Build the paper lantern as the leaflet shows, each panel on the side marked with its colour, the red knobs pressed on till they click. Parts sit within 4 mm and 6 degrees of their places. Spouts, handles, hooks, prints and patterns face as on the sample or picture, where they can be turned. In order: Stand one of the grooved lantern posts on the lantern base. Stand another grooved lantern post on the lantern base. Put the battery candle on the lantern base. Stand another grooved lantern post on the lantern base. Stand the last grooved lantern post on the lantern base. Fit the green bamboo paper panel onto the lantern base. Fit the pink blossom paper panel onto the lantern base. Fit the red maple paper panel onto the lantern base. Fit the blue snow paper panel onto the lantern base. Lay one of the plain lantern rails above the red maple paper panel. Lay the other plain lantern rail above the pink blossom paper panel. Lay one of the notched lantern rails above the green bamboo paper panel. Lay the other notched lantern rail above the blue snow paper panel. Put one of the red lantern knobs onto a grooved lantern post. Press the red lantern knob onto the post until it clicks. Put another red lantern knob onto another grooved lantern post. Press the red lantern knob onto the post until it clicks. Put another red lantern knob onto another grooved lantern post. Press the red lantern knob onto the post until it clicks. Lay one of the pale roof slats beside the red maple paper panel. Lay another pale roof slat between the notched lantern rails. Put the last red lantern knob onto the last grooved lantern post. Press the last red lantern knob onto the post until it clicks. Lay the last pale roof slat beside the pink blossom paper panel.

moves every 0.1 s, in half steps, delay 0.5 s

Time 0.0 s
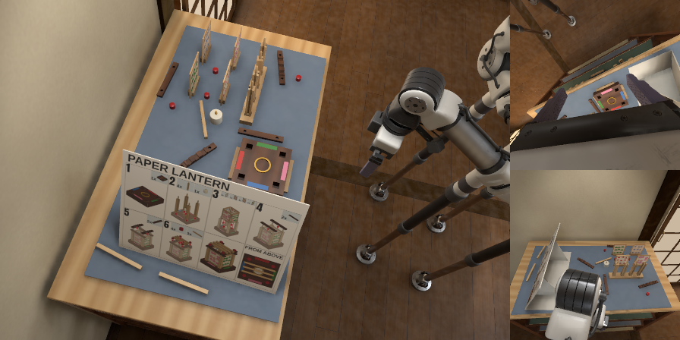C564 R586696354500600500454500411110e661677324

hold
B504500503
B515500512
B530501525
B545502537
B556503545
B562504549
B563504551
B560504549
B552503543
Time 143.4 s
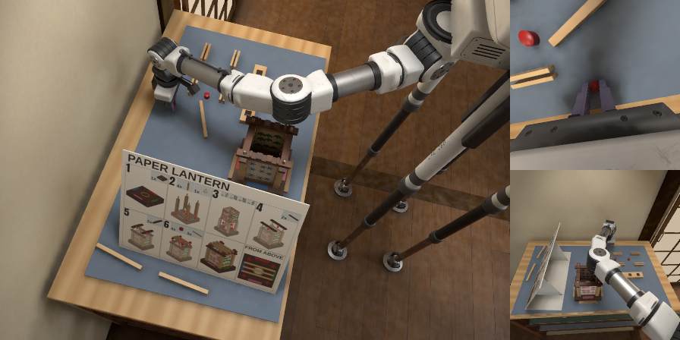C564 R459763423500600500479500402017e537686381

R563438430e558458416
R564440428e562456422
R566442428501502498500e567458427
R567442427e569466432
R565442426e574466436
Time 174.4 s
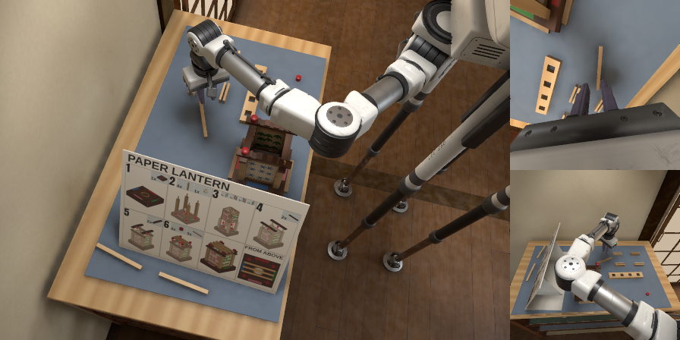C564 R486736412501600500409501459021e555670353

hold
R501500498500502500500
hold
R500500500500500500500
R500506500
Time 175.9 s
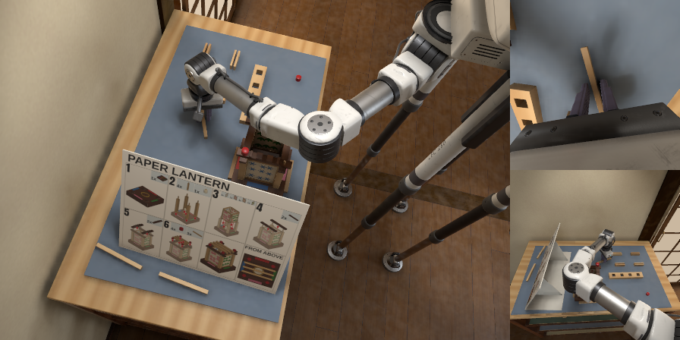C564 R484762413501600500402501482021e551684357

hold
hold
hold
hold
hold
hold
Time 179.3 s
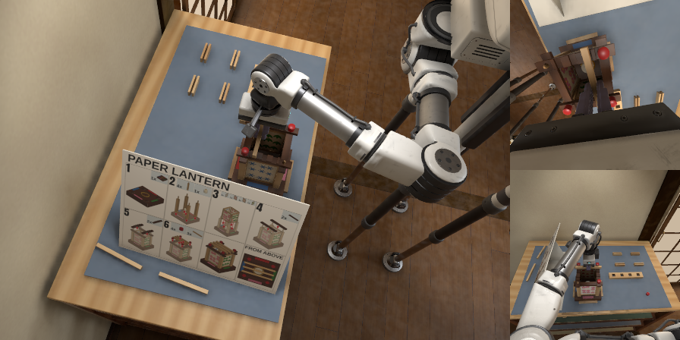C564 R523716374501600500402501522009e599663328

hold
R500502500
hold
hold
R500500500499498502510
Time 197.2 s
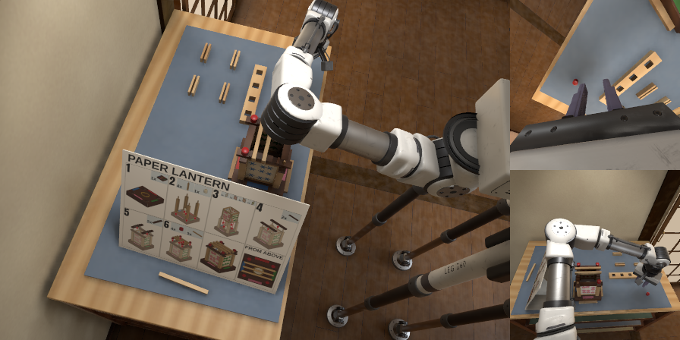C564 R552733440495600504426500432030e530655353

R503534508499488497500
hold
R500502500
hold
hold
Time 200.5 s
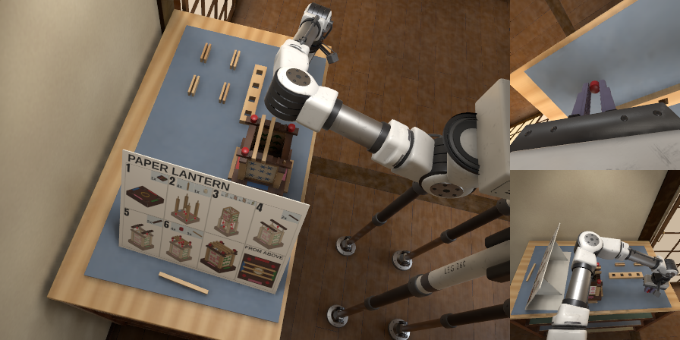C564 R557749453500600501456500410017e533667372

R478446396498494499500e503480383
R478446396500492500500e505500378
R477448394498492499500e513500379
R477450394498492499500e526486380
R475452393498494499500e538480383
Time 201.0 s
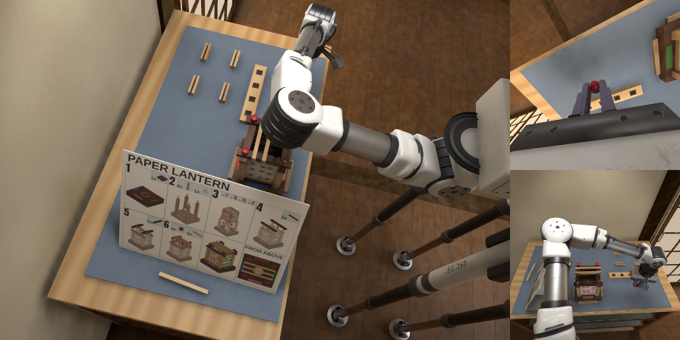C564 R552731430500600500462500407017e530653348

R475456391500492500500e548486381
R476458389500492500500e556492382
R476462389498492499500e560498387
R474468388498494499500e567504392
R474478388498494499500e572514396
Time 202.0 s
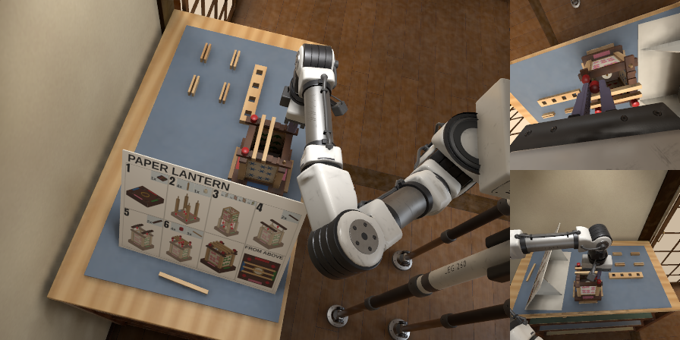C564 R541708375500600500474500404017e547648288

hold
R500500500
hold
hold
R499510502
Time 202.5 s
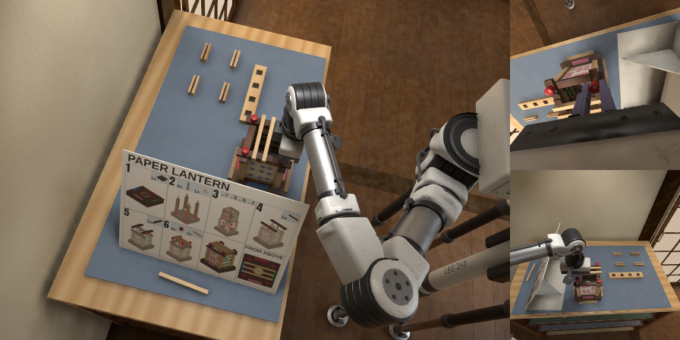C564 R537713358501600500478500402017e560654271

R499520502502500501500
R499522502
R498516499
R500512500
R500512500
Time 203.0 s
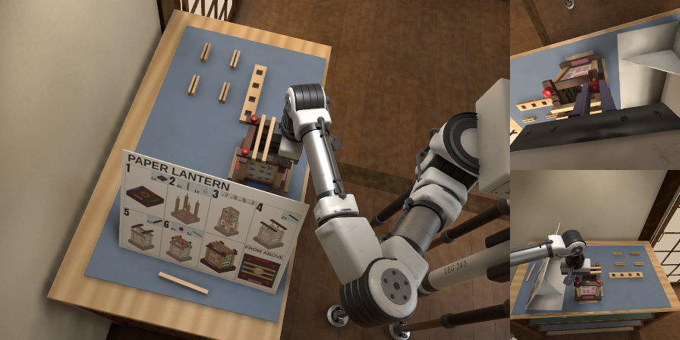C564 R537714358500600500478500402017e560654271

hold
hold
R500500500
hold
hold
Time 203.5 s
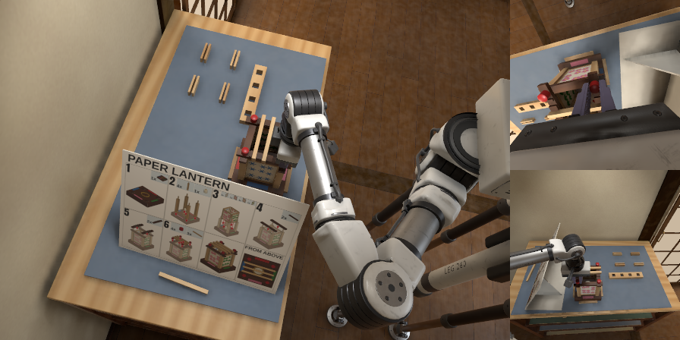C564 R537719358500600501478501402017e560657271

R500500500499500502510
R500500500499500502508
R500500500500500500500
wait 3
R500492500
R500476500
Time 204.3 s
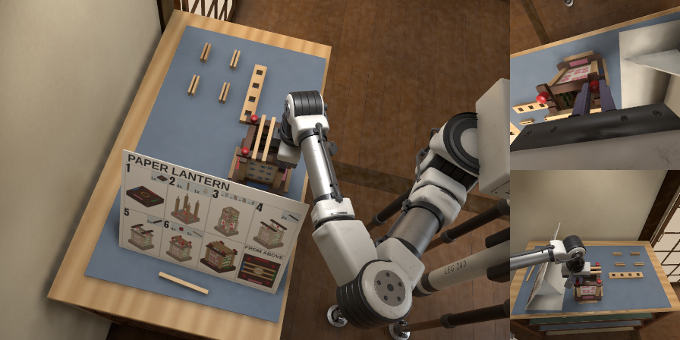C564 R537719358499600500478500402017e559657271

R500472500
R500480500
R500492500
hold
hold
R500500500498500499475
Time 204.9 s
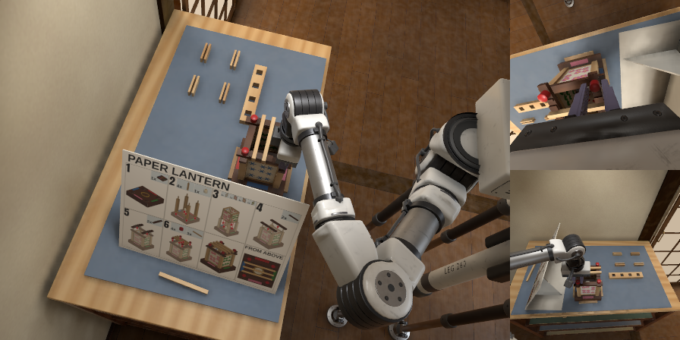C564 R537717358500600500478500402025e560656271

hold
hold
hold
hold
hold
hold
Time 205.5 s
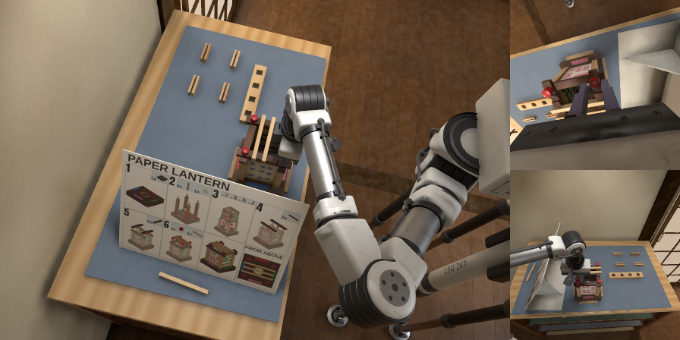C564 R537715358500600500478500402025e560655271

hold
R500502500
R500506500
R500510500
R500512500
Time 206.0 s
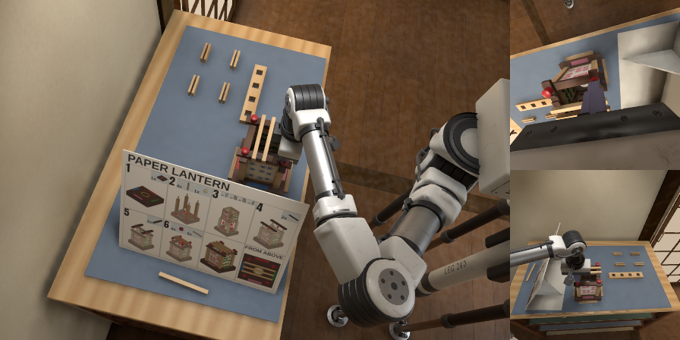C564 R537715358500600500478500402000e560655271

R500512500
R500518500e501500498
R500522500500500500500
R500528500
R500534500
R501538498
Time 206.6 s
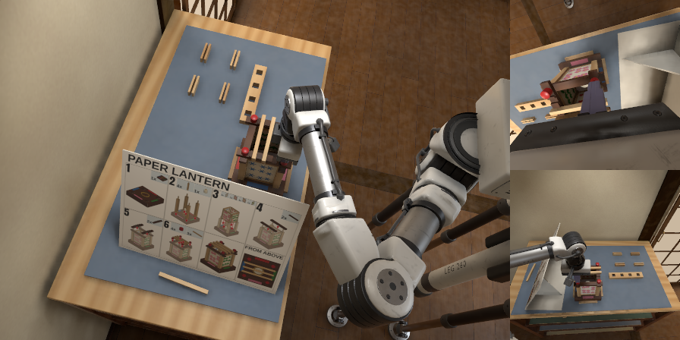C564 R537716358500600500478500402000e559656271

R501542498
hold
hold
R495504502500500500510
R496504500500500500505
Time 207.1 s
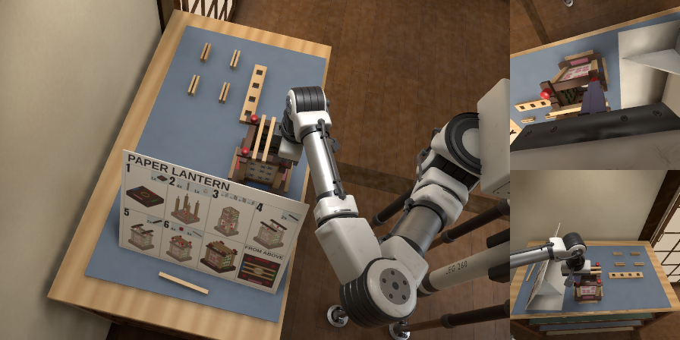C564 R537716358499600500479500402000e559655271

hold
hold
R500506500
R497504501
R499502502
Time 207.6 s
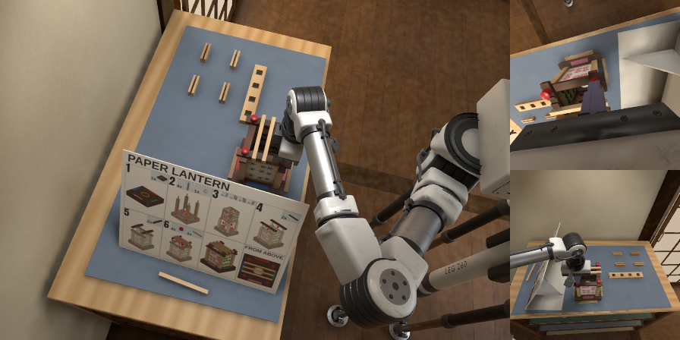C564 R537716358498600500478500402000e560655271

R500500500
hold
R503496499499500497500
R503490499
R501478498
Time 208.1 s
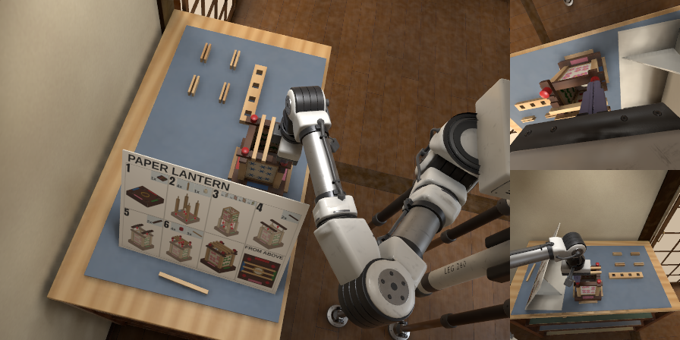C564 R536716358499600500478500402000e560655271

R497460497500500500521
R493432491500502500500e514472497
R484414482e522466494
R468410464500502500500e526474490
R453420447501502498500e529486484
R437442429501502498500e528500480
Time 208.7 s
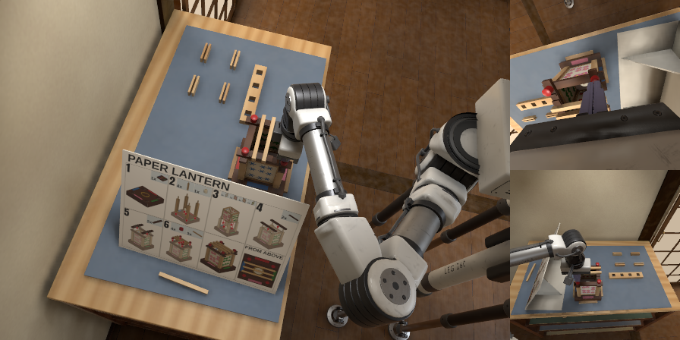C564 R537713358500600500478500402000e560655271

R428466420500504500500e524510480
R424488414e517522481
R424504414e514524482
R424516414498502499500e508524486
R424526414498504499500e513502490
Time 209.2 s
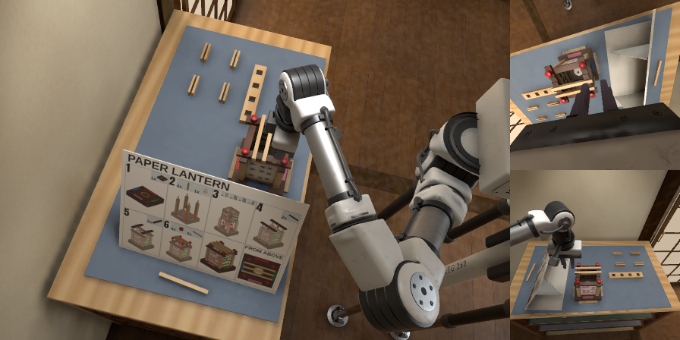C564 R530692350500600500477501403021e565649269

R426534415e514494493
R428540416499502502500e504508495
R430550421499504502500e493526497
R431560424e488536497
R435570430e485538500
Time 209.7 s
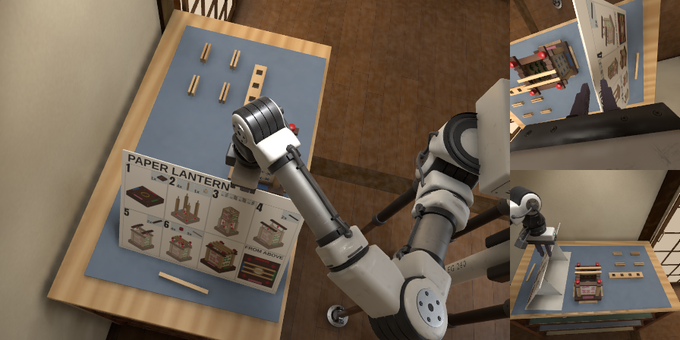C564 R511691328501600501474501403021e570653264

R441578435499502502500
R448588445499504502500
R456598450
R463606460499504502500e486548503
R468610469e488558503
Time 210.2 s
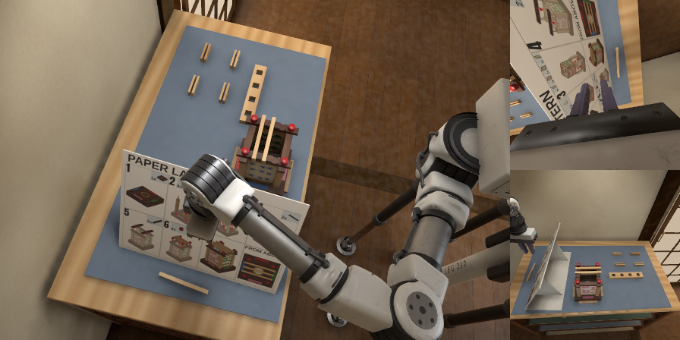C564 R493703307501600501472501404021e570657263

R475612476497504501500e488566503
R483614484e491570507
R490610489e495562507
R495596496500502500500e498546505
R499576497
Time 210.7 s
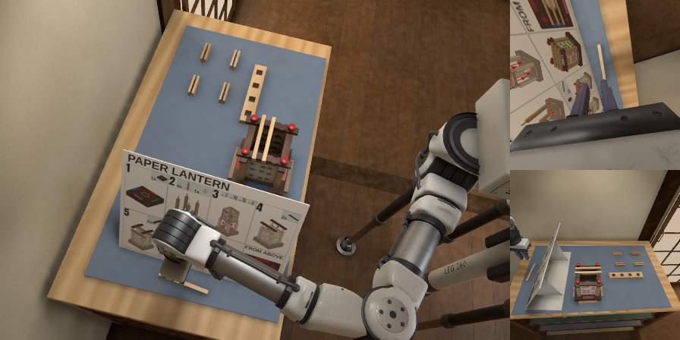C564 R482726294501600501469501405021e566670263

R498546499499502502500
hold
R502506501
hold
hold
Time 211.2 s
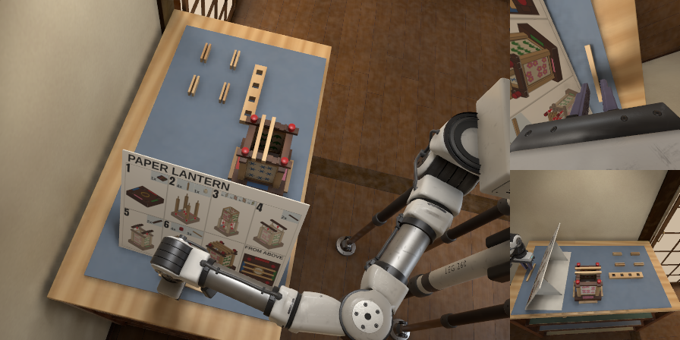C564 R479753291502600500467501406021e564685265

R500510500
R500518500
R500526500
R500526500
R502522501
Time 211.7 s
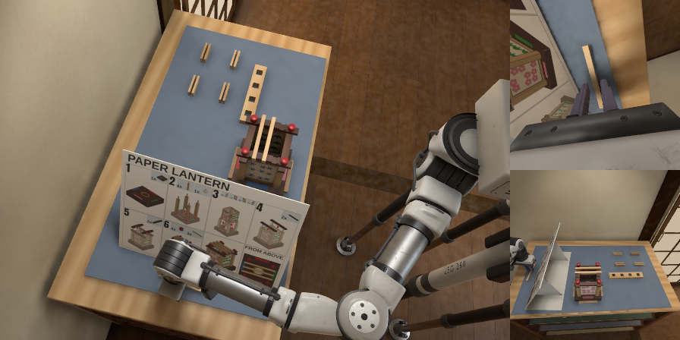C564 R479757291501600500467500406021e564688265

R500516500
hold
hold
hold
R500504500500500500479
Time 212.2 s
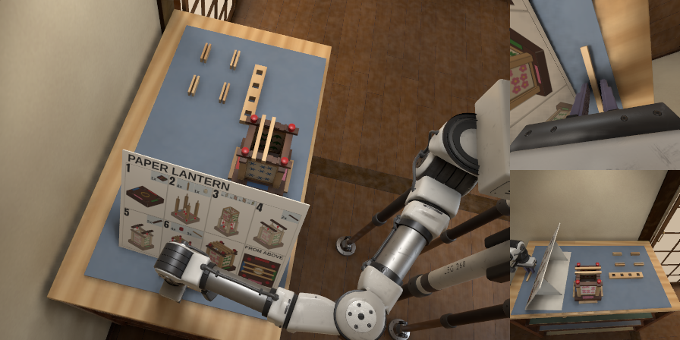C564 R479762290501600500467500406021e564691266

hold
hold
hold
hold
hold
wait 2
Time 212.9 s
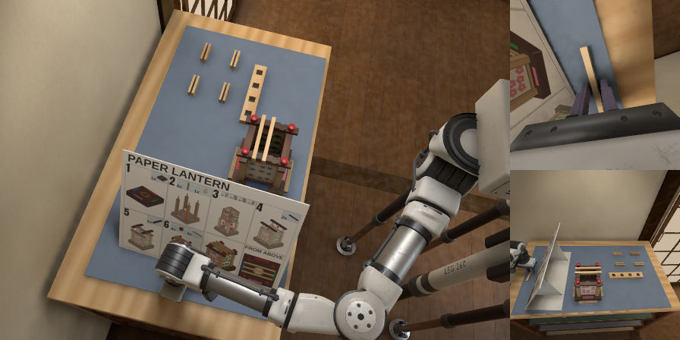C564 R479763291500600500467500406021e564692266

R500490500500502500500
R500472500500506500500
R498438499500514500500e500464496
R500412500500520500500e498450495
R501394503501526498500e501438494
R503392503501528498500
R505388509500528500500
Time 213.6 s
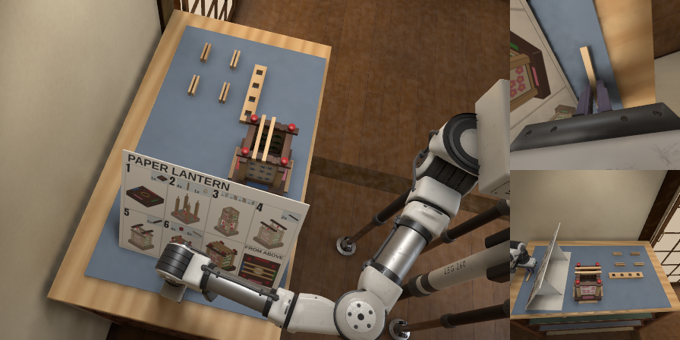C564 R479763291500600500466500406009e564691266

R509388515500528500500
R516392522500528500500e504442500
R521396531501528498500e504444502
R528400541501528498500e505446502
R533406549501528498500
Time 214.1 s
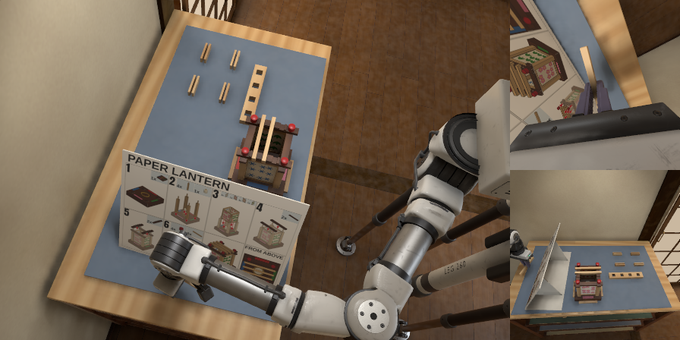C564 R479742291501600500450500413009e564680264

R542416560500530500500
R547424566500530500500
R552436575500528500500e507460505
R554446580501528498500e511440509
R559456585501528498500e508442512
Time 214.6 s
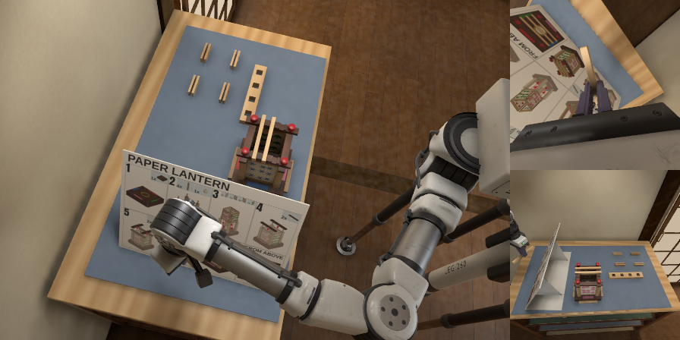C564 R483714298501600500430501428009e565666264

R562464588501528498500e502462512
R563474591503528499500e493480512
R562482593503528499500e487486516
R564486593503528499500e480488520
R564492593500530500500e474490524
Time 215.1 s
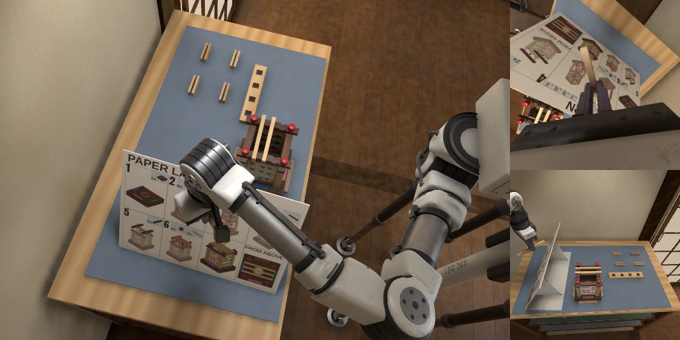C564 R495696315500600500414500448009e567655265

R565500592500528500500e468492528
R563510591501528498500e465496530
R561524590501528498500e461498533
R558538587503530499500e458506536
R554558576503530499500
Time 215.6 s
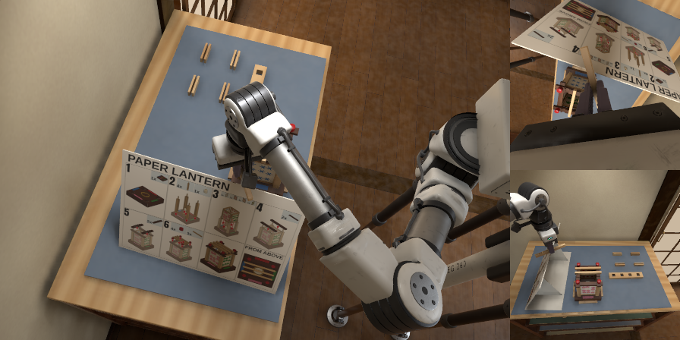C564 R511689338501600500404501471009e566648269

R544576563502528501500
R531588544500526500500
R520588528500524500500e471540516
R511570514500520500500e483530508
R504548506502514501500e493522501
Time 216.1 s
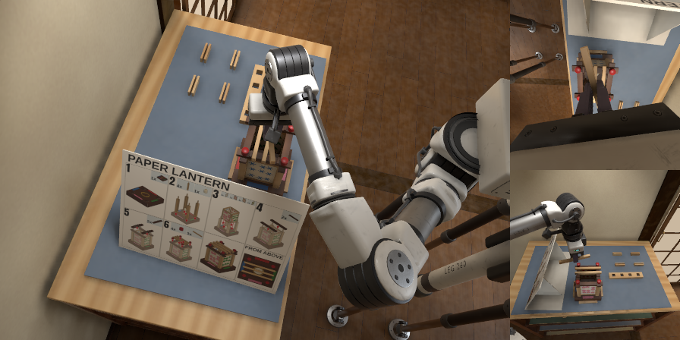C564 R527693361501600500400501497009e556647278

R502524501
R500508500
hold
hold
hold
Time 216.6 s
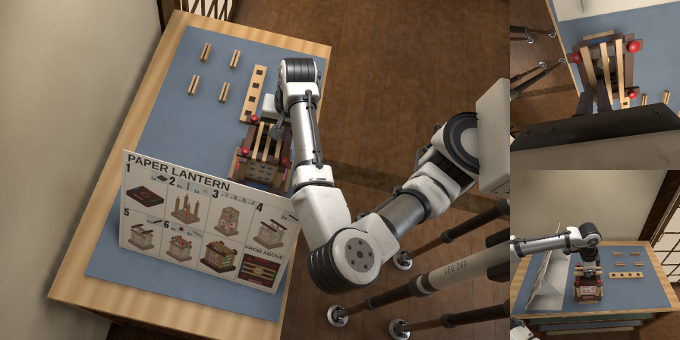C564 R534713372501600500402501519009e548655283

R498506499
R498514499
R500516500
R500512500
R500510500
R500508500
